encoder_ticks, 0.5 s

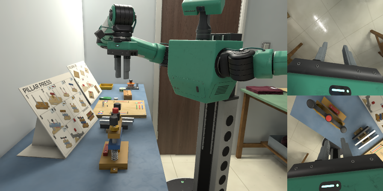R joints 105 5 -83 81 -77 100 60, 557 87 308, 1 0 -100, 30 -95 0, 31. L joints 71 113 -63 86 96 -101 -99, 263 798 253, -1 0 -100, -96 -26 1, 42. Torso joints 623. Base. Camera 923 797 431, -53 -81 -24, -84 54 2
3237,2109,1108,2970,1168,3188,2732,31,2856,3335,1334,3029,3142,904,918,42,623,0,0,2048

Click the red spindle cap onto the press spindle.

3233,2152,1107,3063,1182,3178,2781,31,2856,3334,1333,3027,3142,905,917,42,623,0,0,2048
